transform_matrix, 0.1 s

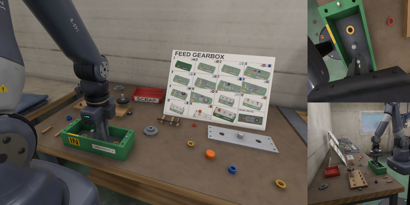R 320 -11 53, 1 0 -100, 100 1 1, 11. Base. Camera -19 -273 394, 85 24 -48, 28 -96 2
matrix: -0.006 1.000 0.008 0.320 1.000 0.006 0.001 -0.011 0.001 0.008 -1.000 0.053; gripper: 0.011
base: 0.000 0.000 0.000

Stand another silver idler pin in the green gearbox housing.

matrix: -0.006 1.000 0.000 0.320 1.000 0.006 0.002 -0.011 0.002 0.000 -1.000 0.051; gripper: 0.026
